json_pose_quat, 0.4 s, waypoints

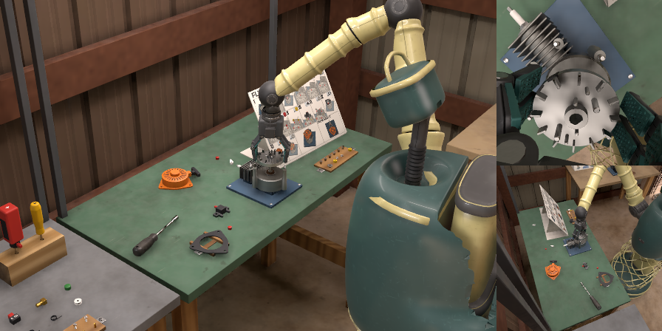R 608 -296 131, -1 0 -100, -93 -37 1, 91. Base. Camera -301 1530 1279, 41 -76 -50, -88 -48 0
{"arm": {"position": [0.608, -0.296, 0.131], "rotation": [0.003, 0.829, -0.559, -0.002], "gripper": 0.091}, "base": [0.000, 0.000, 0.000]}

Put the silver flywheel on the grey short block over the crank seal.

{"arm": {"position": [0.607, -0.297, 0.127], "rotation": [0.002, 0.832, -0.554, -0.006], "gripper": 0.082}}
